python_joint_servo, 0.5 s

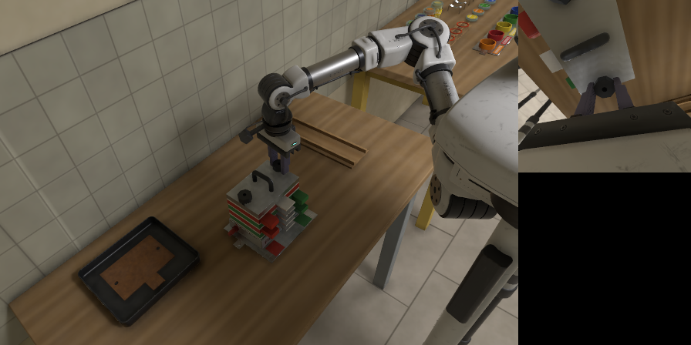R joints 42 112 -87 118 -70 82 163, 633 143 160, 0 0 -100, 100 5 0, 32. Torso joints 666. Base. Camera 53 582 856, 60 -39 -70, -60 -80 -7
arm.servo_j([0.729, 1.948, -1.524, 2.067, -1.217, 1.434, 2.847])
arm.gripper.move(0.032)
torso.move(0.666)
base.move(0.000, 0.000, 0.000)

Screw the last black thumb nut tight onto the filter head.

arm.servo_j([0.728, 1.939, -1.520, 2.068, -1.223, 1.440, 2.791])
arm.gripper.move(0.046)
